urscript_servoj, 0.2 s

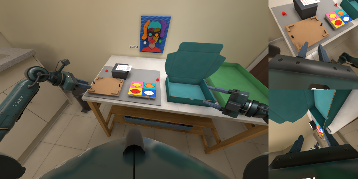R joints -17 36 35 111 -77 66 46, 418 -368 142, 72 64 -27, -36 0 -93, 70. L joints 22 50 -11 105 -102 73 -29, 512 271 128, 46 -55 -70, -77 -64 0, 35. Torso joints 372. Base. Head 0 46. Camera 110 0 501, 70 0 -72, 0 -100 0
servoj([-0.2945, 0.6254, 0.6075, 1.9324, -1.3501, 1.1479, 0.7973]) # right
rq_move(93) # right
servoj([0.3916, 0.8688, -0.1850, 1.8261, -1.7761, 1.2675, -0.5146]) # left
rq_move(174) # left
set_torso([0.372])
set_base([0.000, 0.000, 0.0000])
set_head([-0.0012, 0.7987])

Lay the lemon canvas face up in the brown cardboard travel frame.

servoj([-0.2941, 0.6255, 0.6066, 1.9330, -1.3512, 1.1473, 0.7972]) # right
servoj([0.3920, 0.8683, -0.1852, 1.8243, -1.7756, 1.2675, -0.5159]) # left
set_base([0.000, 0.003, -0.0009])
